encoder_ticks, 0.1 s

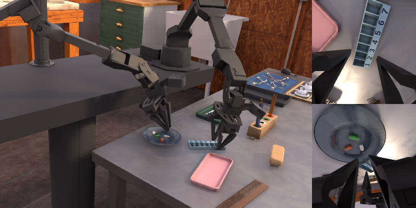R joints 69 60 53 -28 44 55, 354 115 47, 45 28 -85, -51 86 1, 22. L joints 30 48 77 6 57 78, 484 203 19, -8 -5 -100, -78 63 3, 53. Camera 930 -584 489, -62 68 -38, 71 70 9
2834,2734,2647,1735,2552,2669,22,2392,2598,2922,2115,2701,2934,53

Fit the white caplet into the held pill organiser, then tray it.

2834,2734,2647,1735,2552,2669,22,2353,2611,2908,2197,2726,2852,53
